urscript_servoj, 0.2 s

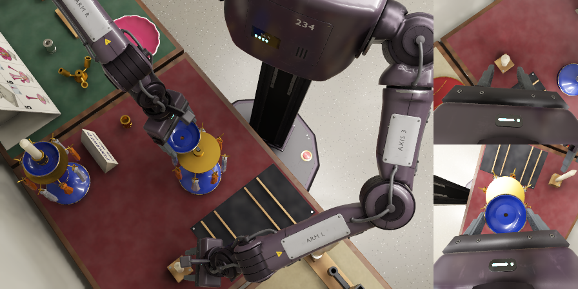R joints 102 67 -122 135 -53 -3 -115, 321 -149 277, 1 35 -94, 100 -2 0, 89. L joints 62 21 -90 63 -42 -4 -123, 578 -1 128, 20 -46 -87, -91 -40 0, 50. Torso joints 916. Base. Camera 656 92 1387, -30 -13 -95, -44 90 2
servoj([1.7837, 1.1623, -2.1291, 2.3639, -0.9196, -0.0495, -2.0150]) # right
rq_move(48) # right
servoj([1.0736, 0.3615, -1.5688, 1.1040, -0.7265, -0.0618, -2.1401]) # left
rq_move(138) # left
set_torso([0.916])
set_base([0.000, 0.000, 0.0000])

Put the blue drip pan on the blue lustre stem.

servoj([1.7452, 1.0424, -2.0947, 2.3573, -0.8916, -0.0878, -1.9117]) # right
rq_move(71) # right
servoj([1.0735, 0.3619, -1.5687, 1.1048, -0.7266, -0.0621, -2.1398]) # left
set_base([0.000, 0.000, -0.0001])
